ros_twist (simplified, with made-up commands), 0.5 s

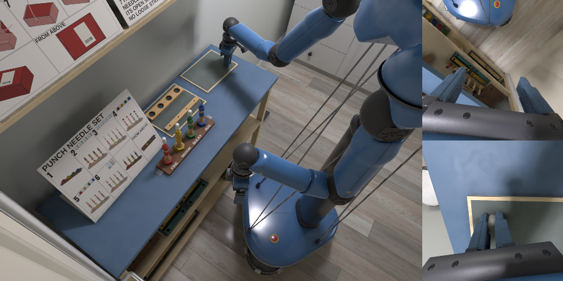R 363 -594 25, 0 0 -100, 43 90 0, 15. L 353 161 135, 0 0 -100, 0 100 0, 94. Base. Camera 472 628 1143, -2 -55 -84, -100 -1 3

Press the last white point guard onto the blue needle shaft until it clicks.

right_twist: {linear: {x: 0.000, y: 0.000, z: 0.018}, angular: {x: 0.00, y: 0.00, z: 0.00}}
right_gripper: {position: 0.000}
left_twist: {linear: {x: 0.000, y: 0.000, z: 0.018}, angular: {x: 0.00, y: 0.00, z: 0.00}}
left_gripper: {position: 0.094}
cmd_vel: {linear: {x: 0.000, y: 0.000}, angular: {z: 0.000}}
